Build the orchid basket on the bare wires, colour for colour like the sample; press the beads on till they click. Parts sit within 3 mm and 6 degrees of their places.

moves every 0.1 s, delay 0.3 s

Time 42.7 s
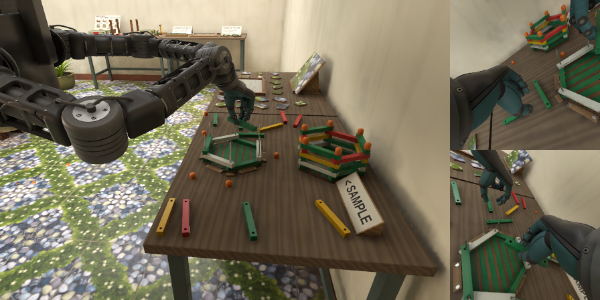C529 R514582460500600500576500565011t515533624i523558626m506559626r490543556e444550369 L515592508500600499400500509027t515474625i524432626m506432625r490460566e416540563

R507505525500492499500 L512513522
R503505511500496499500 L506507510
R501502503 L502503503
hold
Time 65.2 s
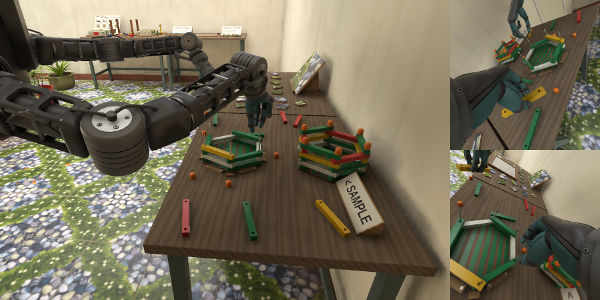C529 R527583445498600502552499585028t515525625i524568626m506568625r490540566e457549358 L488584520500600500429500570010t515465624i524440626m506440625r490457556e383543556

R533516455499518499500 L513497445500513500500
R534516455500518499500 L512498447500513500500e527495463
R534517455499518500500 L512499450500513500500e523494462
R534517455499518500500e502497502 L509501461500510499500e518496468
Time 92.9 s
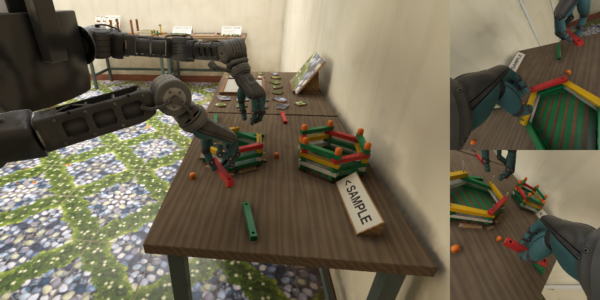C529 R498588399500600500594500535011t515534624i524559626m506560625r490542556e393550358 L522582459500600497438503578028t515475625i523431626m506432625r490460566e460543556

hold
hold
hold
hold
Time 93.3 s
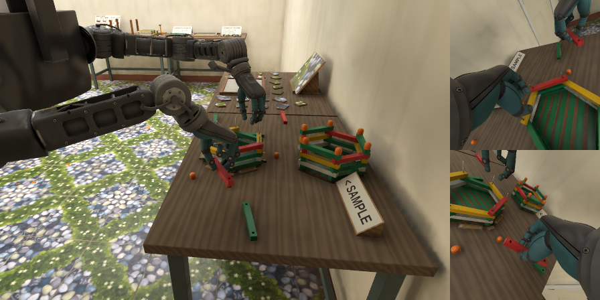C529 R498588399500600500594500535011t515534624i524559626m506560625r490542556e392550358 L522582459500600497438502578028t515475625i523431626m506432625r490460566e460543557

Rt503517494i498489496r500501500
R500500502 L501500502i500501500
R498497514500503500500 L508501513500496500500
R495495529500506500500 L517503527500492500500
R493492544500509500500 L525504541501488500500
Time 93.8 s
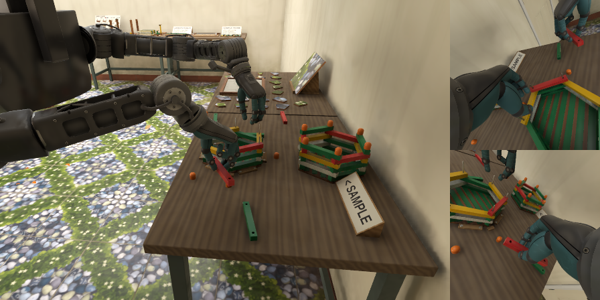C529 R498587400500600500594500535011t515534624i524559626m506560625r490542556e393550358 L522582459500600497438502578028t515475625i523431626m506432625r490460566e460543556

R492492552500510500500 L529506548501486500500
R492491555500511500500 L530508550500485500500
R492491555500511500500 L531511550500485500500e493497517
R491492555500511500500e521495523 L530513549501485500500e493498513
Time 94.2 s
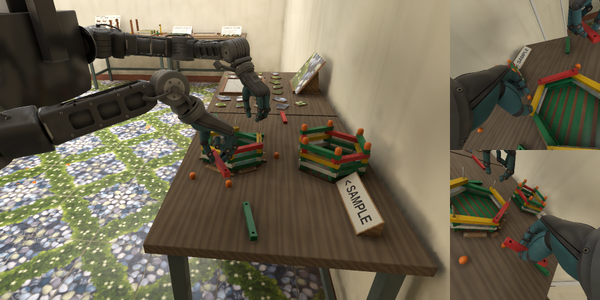C529 R497586409500600500596500528011t515534624i524559626m506560625r490543556e394550360 L528583468500600497431502572027t515475625i523432626m506432625r490460566e459543561

R491495556500511500500e521495527 L531513549501485500500e495500510
R491498555500511500500e522496531 L530513549501485500500
R491500555500511500500 L530514549501485500500
R492500553500511500500 L530514550500485500500
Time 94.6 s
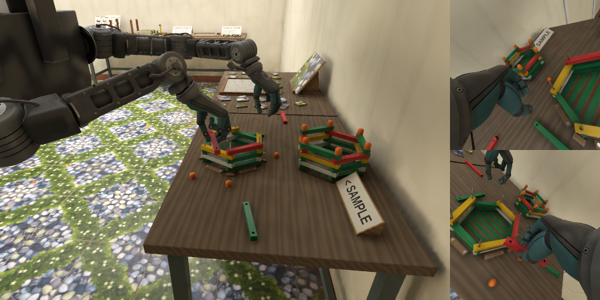C529 R493582431500600500599500513011t515534624i524559626m506560625r490543556e402549368 L540587489500600498417502556027t515475625i523432626m506432625r490460566e456543567

R492502550500510500500 L531513549500485500500
R494504540500508500500 L531513549501485500500
R496506528500506500500 L530514548501485500500
R498505513 L529514547501485500500e505500488
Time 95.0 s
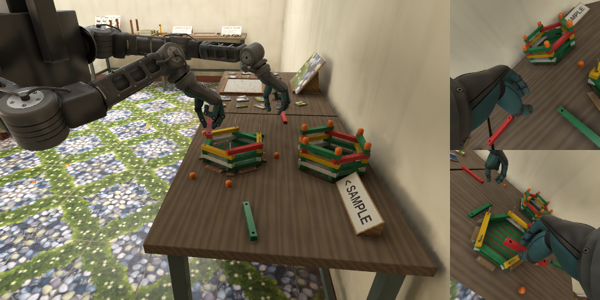C529 R489582453500600500600500497011t515534624i524559626m506560625r490543556e410548381 L553592509500600499407501538027t515475625i523432626m506432625r490460566e455544569

R499502505 L528512544500486500500e507499483
L524509537501489499500e508499482
L517507526501492499500
L509504513
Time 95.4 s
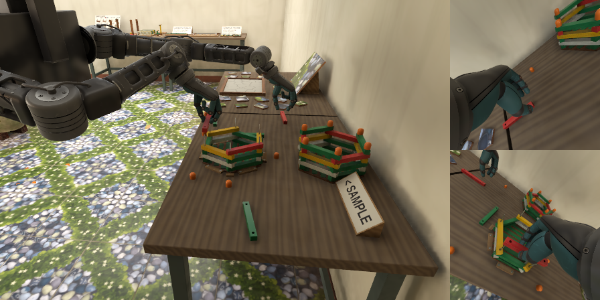C529 R487584466500600500599500488011t515534624i524559626m506560625r490543556e414549392 L565598529499600499402500518027t515475625i523432626m506432625r490460566e456545566

L503501505500498500500
hold
hold
hold
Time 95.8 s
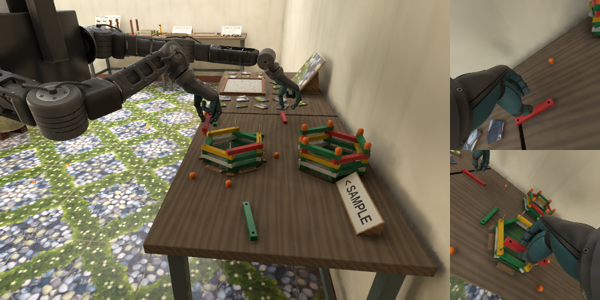C529 R487584466500600500599500488011t515534624i524559626m506560625r490543556e414549392 L572601540500600500400500506027t515475625i523432626m506432625r490460566e459545559

R500503500500502500500 L495512500
R500506501500504499500 L491524500
R499507502 L490529500
R499506501 L494524499
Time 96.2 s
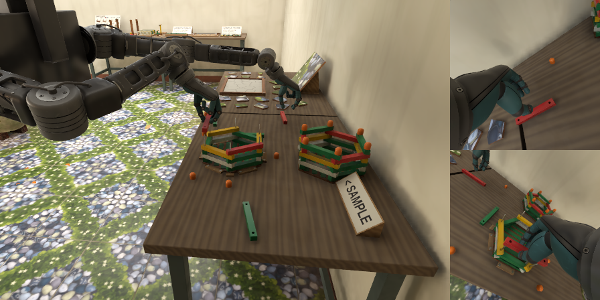C529 R488584466500600500599500488011t515534624i524559626m506560625r490543556e414549392 L572601540500600500400500505027t515475625i523432626m506432625r490460566e459545559

R500507499 L498517500
R501510499 L500511499
R500519500e498506499 L500506500
R500525501e498508500
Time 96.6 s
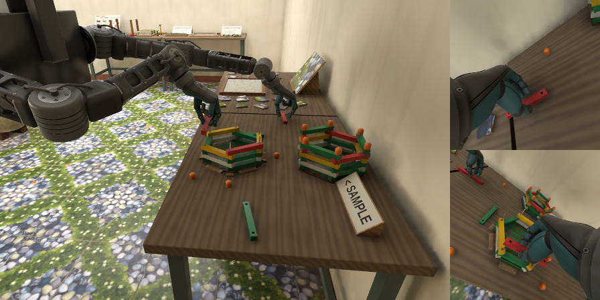C529 R487586466501600500599499485011t515534624i524559626m506560625r490543556e414550393 L569611541500600500400500505027t515475625i523432626m506432625r490460566e457549562

R500522500e498507500
R500513500
Rt502516494i497488495m500494497
hold
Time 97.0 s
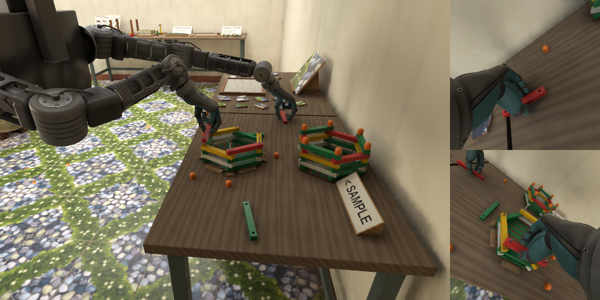C529 R487594466501600500599499485011t515534624i524559626m506560625r490543556e413552392 L569614540500600500400500505027t515475625i523432626m506432625r490460566e457550561

hold
Rt503517494i499490496m500494498
hold
R500500500t501509497i499495498m500497499 Lt500494500i500506500m500505500
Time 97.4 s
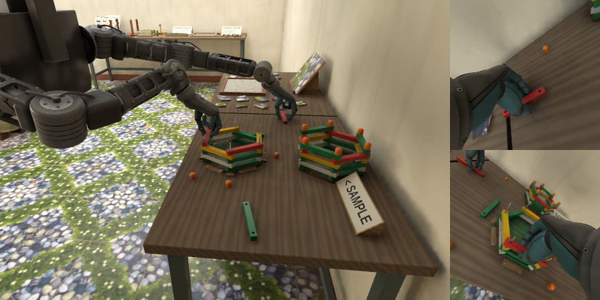C529 R487596466501600500599499485011t515533624i523558625m506560624r490543556e413554392 L569613540500600500400500505027t515475625i523432626m506432625r490460566e457550561

Rt499500500i499500500m500500499
Rt500498500i499502500m500502500 Lt500494500i500507500m500505500
Rt500496500i500504500m500504500 Lt500495500i500507500m500505500
Rt500493500i500508500m500508500r500499502 Lt500495500i500507500m500505500
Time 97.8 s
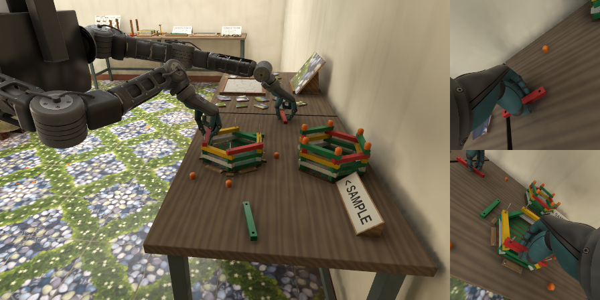C529 R487596466501600500599499485011t515533624i524559625m507560625r490543556e413554392 L569613540500600500400500505026t515474625i523433626m506433625r490460566e457550561

Ri500508500m500506500r500498506 Lt500499500i500502499m500505500
Rt500496500i500505500r500497507 Lm500505500
Rr500498506 Lt501491498i499506498m500502499
Ri501500500r500499504 Lt502484495i499509498m500504497r500500497
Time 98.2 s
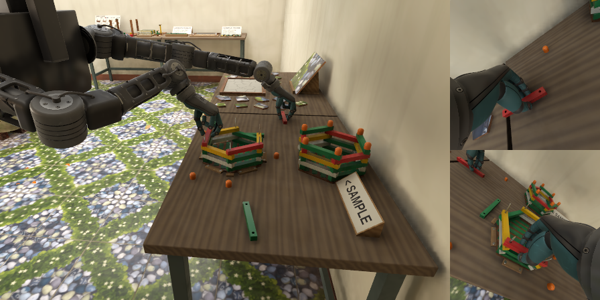C529 R488596466501600500599499485023t515528624i523565625m507566625r490543557e413554392 L569613540500600500400500505013t515468625i524441627m506440626r490460566e457550561

Rr500500503 Lt502478493i498511497m500506496
R500494500 L500491500m500507496r500500497
R500484500 L500474500i498511496m499508496r500500497
R500475501 L500457500
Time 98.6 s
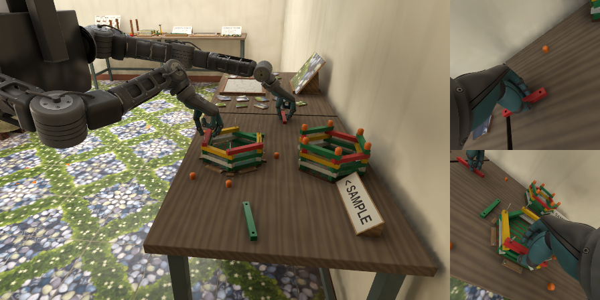C529 R487596466501600500599499485028t515525624i523568625m507568625r490540564e413554392 L569613540500600500400500505011t515468625i524442626m506441625r490460564e457550561

R501470501 L500447501t503481493r500500497
R501471500 L500451500
R500477500 L500461500r500499497e499483505
R499487500 L500477499
